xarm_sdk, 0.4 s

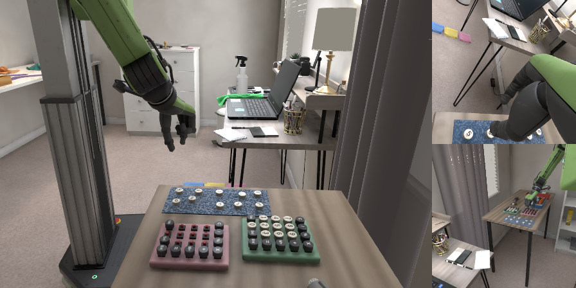R 291 -421 153, 2 4 -100, 56 82 5, 17, tips 15 24 124, 15 68 125, 6 44 74, -10 40 66. Base. Camera 336 -1141 434, 7 93 -37, 100 -7 1
arm.set_servo_cartesian([291.2, -421.2, 152.8, 177.3, -0.6, 145.6])
arm.set_gripper_position(149)
arm.move_thumb(15.3, 24.2, 124.4)
arm.move_index(15.4, 68.4, 125.3)
arm.move_middle(6.1, 43.5, 74.2)
arm.move_ring(-10.0, 40.2, 66.1)
base.move(0.0, 0.0, 0.0)

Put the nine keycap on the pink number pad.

arm.set_servo_cartesian([291.1, -420.9, 104.4, 177.4, -0.6, 145.6])
arm.set_gripper_position(147)
arm.move_thumb(15.2, 23.6, 124.4)
arm.move_index(15.2, 68.4, 125.3)
arm.move_middle(6.0, 43.6, 75.0)
arm.move_ring(-10.0, 40.2, 66.8)
